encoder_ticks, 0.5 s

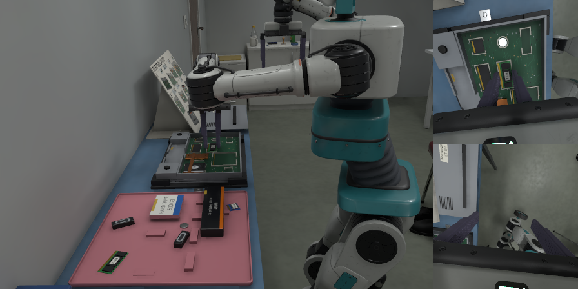R joints 141 86 -110 124 -69 112 -65, 299 -379 219, 0 0 -100, -96 -29 0, 128. L joints 82 8 -86 83 82 -92 1, 457 -17 38, 0 0 -100, -96 -28 0, 29. Torso joints 354. Base. Camera 19 1152 503, 32 -88 -35, -94 -32 -4
3647,3022,792,3459,1263,3327,1312,128,2986,2144,1070,2993,2984,1004,2055,29,354,0,0,2048

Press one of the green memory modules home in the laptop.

3647,3021,792,3459,1263,3327,1312,128,2989,2144,1073,2994,2988,999,2055,39,354,0,0,2048
